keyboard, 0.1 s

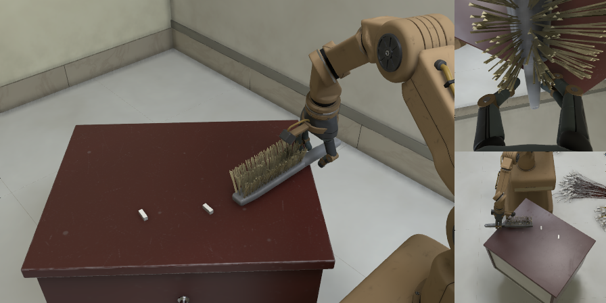R 168 591 740, 2 98 19, -61 -14 78, 31, tips 0 -23 122, 10 22 123, -10 23 123. Camera 609, 0 62 79, 100 1 0

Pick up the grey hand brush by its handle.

> d3 s4 e2
